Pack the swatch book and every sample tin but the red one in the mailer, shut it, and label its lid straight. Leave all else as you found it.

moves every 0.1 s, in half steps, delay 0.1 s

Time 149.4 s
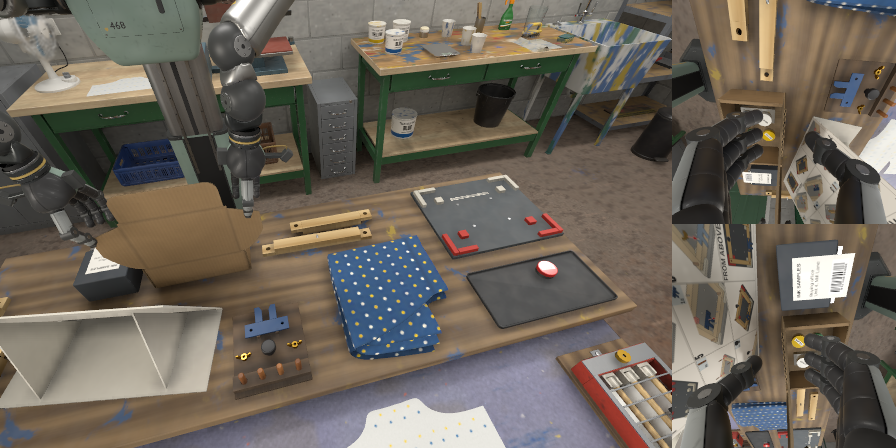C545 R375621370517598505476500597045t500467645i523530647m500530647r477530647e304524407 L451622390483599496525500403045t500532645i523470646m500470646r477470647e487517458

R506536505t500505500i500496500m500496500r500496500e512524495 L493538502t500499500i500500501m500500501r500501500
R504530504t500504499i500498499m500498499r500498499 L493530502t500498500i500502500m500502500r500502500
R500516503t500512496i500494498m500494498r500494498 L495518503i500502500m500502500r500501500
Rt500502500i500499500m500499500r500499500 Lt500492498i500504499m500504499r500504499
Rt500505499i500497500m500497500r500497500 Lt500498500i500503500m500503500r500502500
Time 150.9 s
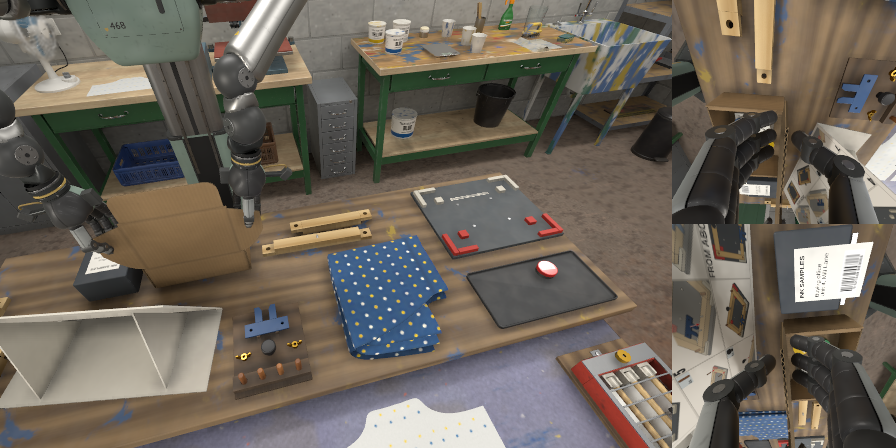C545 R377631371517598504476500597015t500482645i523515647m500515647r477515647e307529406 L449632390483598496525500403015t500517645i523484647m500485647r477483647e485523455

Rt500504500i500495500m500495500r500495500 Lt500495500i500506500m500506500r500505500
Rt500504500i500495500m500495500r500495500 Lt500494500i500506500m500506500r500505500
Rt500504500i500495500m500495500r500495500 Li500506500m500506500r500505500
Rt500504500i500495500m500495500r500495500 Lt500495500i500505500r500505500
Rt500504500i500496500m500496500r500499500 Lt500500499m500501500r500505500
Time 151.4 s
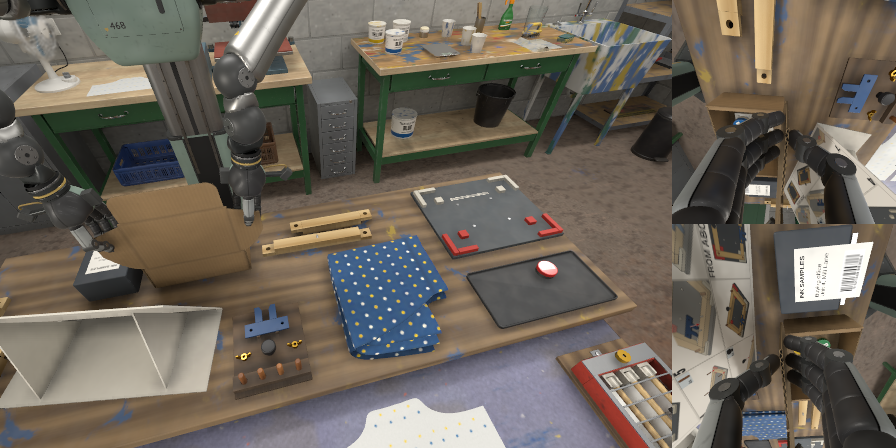C545 R377631371517598504476500597005t500487645i523509647m500509647r477509647e306529406 L449632390483598496525500403002t500512645i523492647m500492647r477489647e485523455

Rt500501500i500499500m500499500r500499500 Lt500497499i500502499m500503499r500501500
Rt500503499i500499499m500498499r500497499 Lt500494497i500503498m500504498r500501499
Rt500506497i500497498m500496498r500495498 Lt500490496i500504497m500506497r500502498
Rt500508496i500496498m500495497r500494497 Lt500489495i500505497r500503498
Lt500490496i500505498
Rt500508497i500495499m500495498r500494498 Lr500502499
Ri500495498
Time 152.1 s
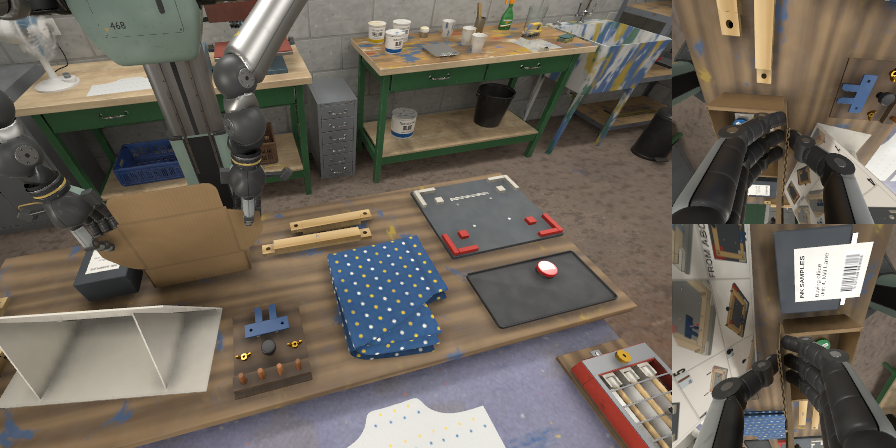C545 R377631371517598504476500597000t500490645i523506646m500506647r477507647e307529406 L449632390483598496525500403000t500510645i523494646m500494647r477493646e485523455

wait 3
R497498503500504500500 L499498501500496500500
R498498506501510501500 L499498504501490501500
R496498510504520501500 L498498509506480502500
R497498513507530501500 L495498512509468502500
R497498516511542499500 L494498513509458505500
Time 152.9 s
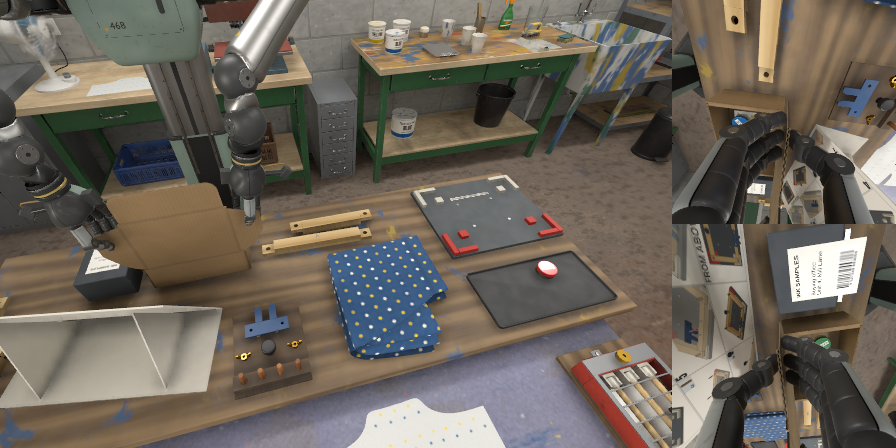C545 R376631372517598505484498599000t500489645i523505646m500506647r477507647e306529406 L449632391483598496533502405000t500510645i523494647m500494647r477492646e486524456

R498498520514550499500i500497499 L491498516512450508500
R501498523515556498500 L488498519513444509500i500502499r500506498
R503498521514558496500 L487498518512442511500e518516513
R507500522514560494500t500509496i500499500r500492496 L484498518511440512500e518520516
R508500521514562491500 L482498514509440514500e521522519
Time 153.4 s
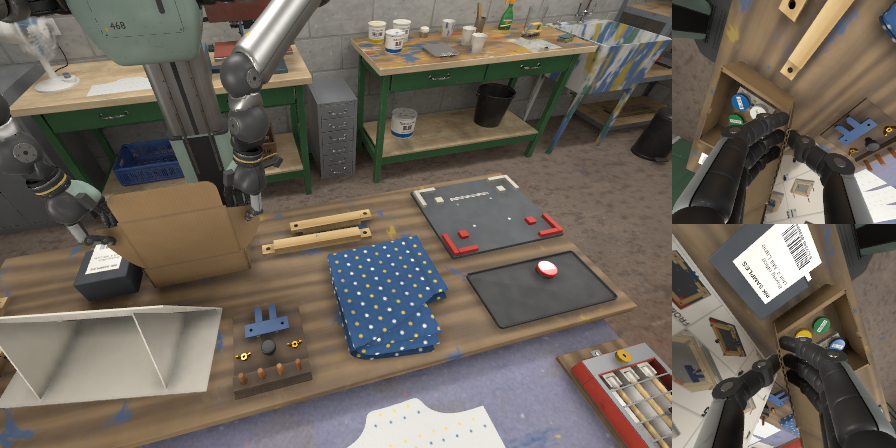C545 R376631376521597508531486594000t500489645i523504646m500506647r477508648e300534406 L447632395477597497572515432000t500510645i523496646m500494647r477490647e490528459

R511500521512560489500 L481498512506440514500
R512500519512560489500 L481500510505440515500
R512500519511560488500e465526512 L479500508504440517500
R514500518508558485500e464524513 L479500508500440516500
R514502518503554484500 L481500507497444516500i500501500m500506497r500508496
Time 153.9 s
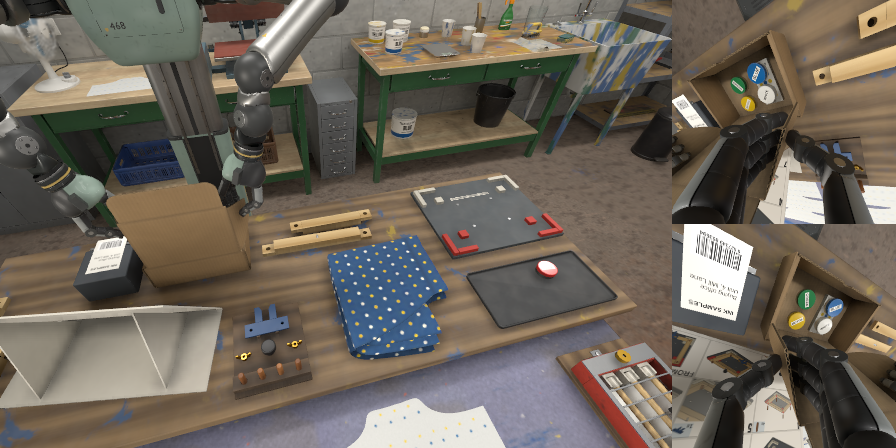C545 R379631381534594503575471560000t500490644i523505647m500506647r477507647e290542409 L442632397468594487594529483000t500510645i523496646m500494647r477491647e498535467

R514502518500552484500 L481502507492448515500
R510504519494544486500t500508497i500496498r500494498 L481504512488456511500
R507508522485536487500 L484506518481464507500
R505512528477526487500 L486510522475474502500
R501516533472516489500 L488514529470484498500
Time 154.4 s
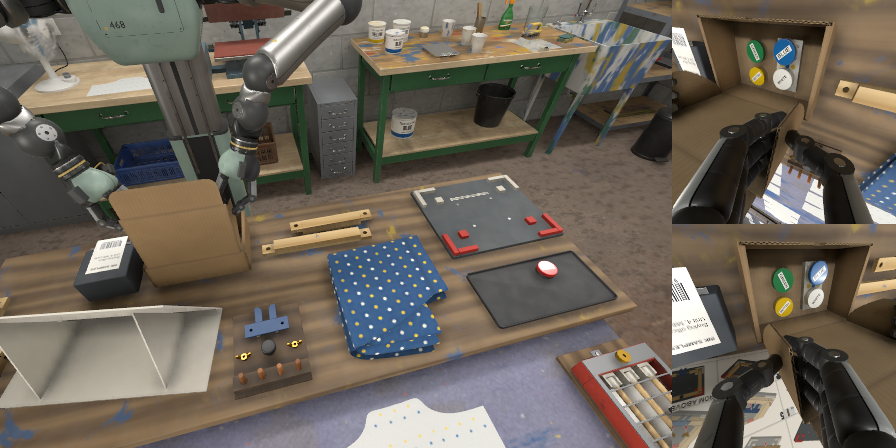C545 R383632384543589486589461525000t500490644i523506647m500506647r477507647e280549413 L437633399469589467590539520000t500510645i523495647m500493647r477491647e505542478

R496520534470508489500 L488518532467492495500e518530543
R494524534465502491500e463538529 L491520532466496494500e515534543
R494526534463498491500e465542533 L492522530464500492500e513542546
R495530533465498491500e467554540 L490524529464500492500e507548544
R495530530467498492500e473568546 L492526527466500494500t500492497i500504498m500508497e499554537
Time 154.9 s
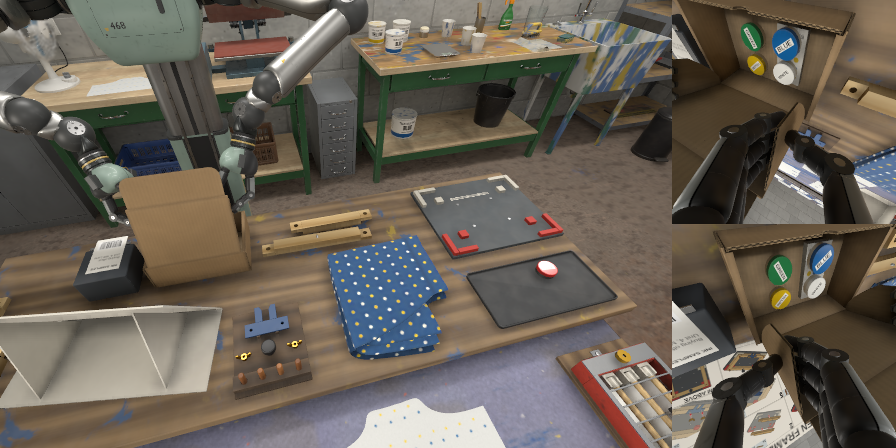C545 R382636392550574455587459528000t500490644i523506647m500506647r477507647e271559421 L434638406478575437590541517000t500509645i523494647m500493647r477491646e509551490

R495532527467498492500e486576546 L494526524466500494500e493558526
R493532526468498493500e498578544 L496524520467500495500e485560514
R493530520470498495500e509574541 L495524517468500493500e480560504
R493530517471500496500e517564532 L495522514471500493500
R495524514476500494500e522548520 L497518513477500496500
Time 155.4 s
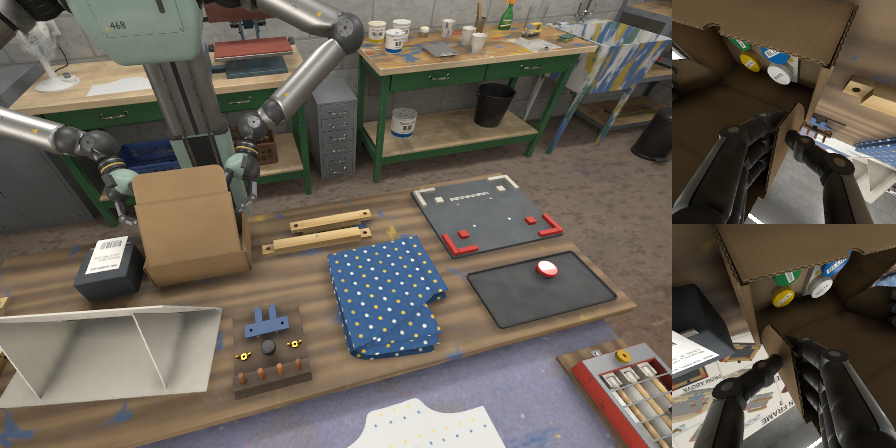C545 R381643398555555437584462539000t500490644i523506647m500507647r477507647e267578432 L433645412483555418593537506000t500510645i523494647m500493647r477492646e507566496

R496518510481498497500t500507497r500492496 L498512509483500498500
R498514509487498499500 L496506504487500499500
R498510506493500499500 L497502503
hold
L499496501497500500500
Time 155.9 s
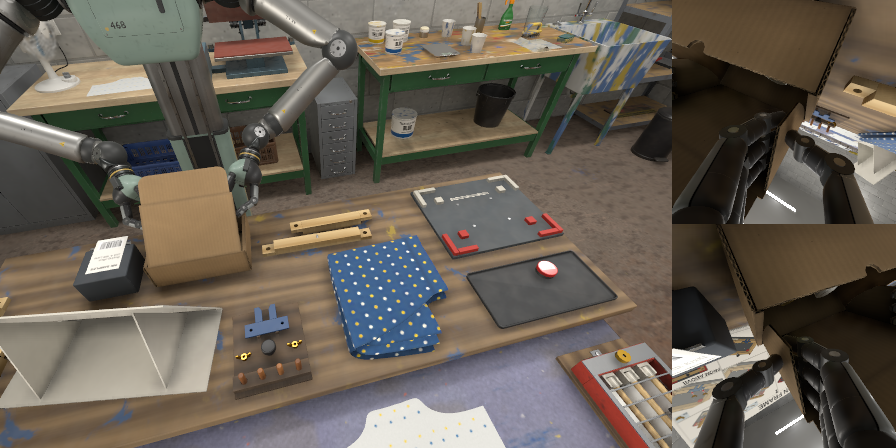C545 R380647400556544430583465544000t500490644i523506647m500507647r477508647e271586436 L432649414484545412594535501000t500510645i523494647m500493647r477491646e503574496

R500502503499498501500
L499498501
Rt500504499i500498499m500496499r500494498 Lt500495498i500502499m500505498r500505498
Rt500501500i500499500m500499500r500499500 Lt500499500i500501500m500501500r500501500
Rt500499500i500501500m500501500r500501500 Lt500501500i500499500m500499500r500499500
hold
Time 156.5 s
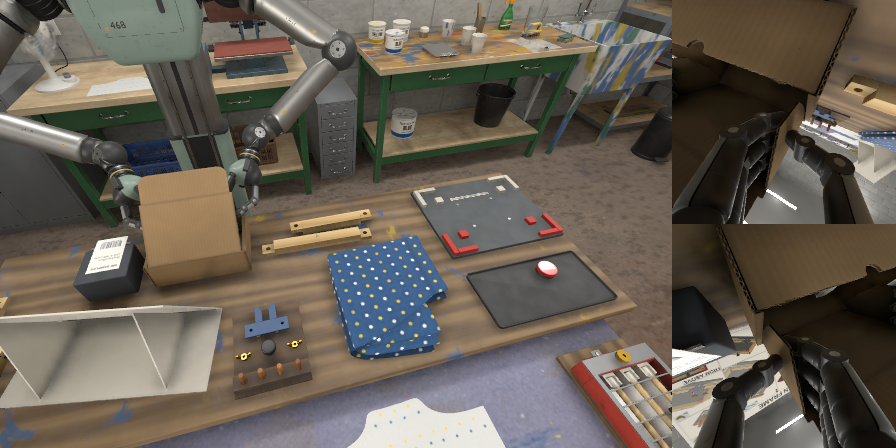C545 R380647400556543429583464544000t500490644i523506647m500507647r477509648e271586436 L432649414484544411594535500000t500510645i523494647m500493648r477491647e503574496

Rt500499499i500501499m500501499r500501499 Lt500501500i500499500m500499500r500499500
Rt500499500i500502500m500501500 Li500498500m500499500r500499500
Rt500496500i500505500m500504500r500504499 Lt500504500i500495500m500496500r500496500
Rt500491500i500510500m500509500r500508499 Lt500508499i500490500m500491499r500492500
Rt500486500i500512500m500512500r500510500 Lt500513499i500488500m500488499r500489500
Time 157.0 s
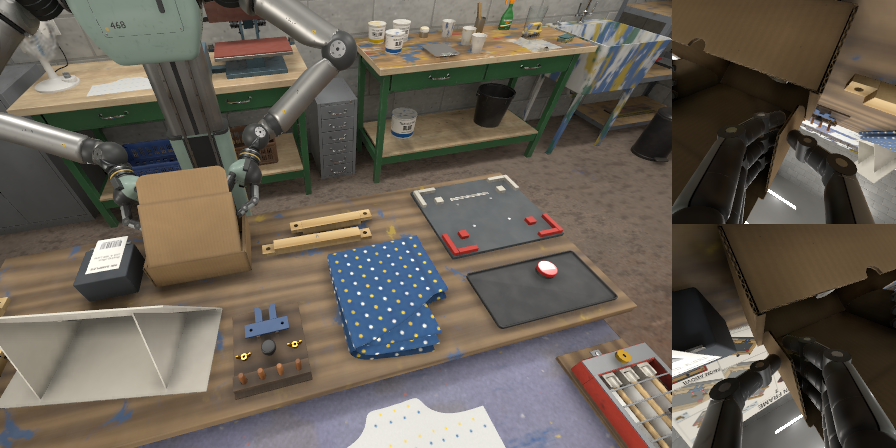C545 R380647400556543430583465544005t500487644i523508647m500509647r477511647e271586436 L432648414484543411594535500004t500513645i523492647m500491648r477489647e503574497

Rt500485500i500510500r500508500 Lt500516499i500487500m500487500r500488500
Rm500506500 Lt500518499i500488500m500488500r500488500
Rt500498500i500503500 Lt500517499i500488500m500488500r500488500
Rt500504500 Lt500510500i500488500m500488500r500488500
Lt500508501i500488500m500488500r500488500
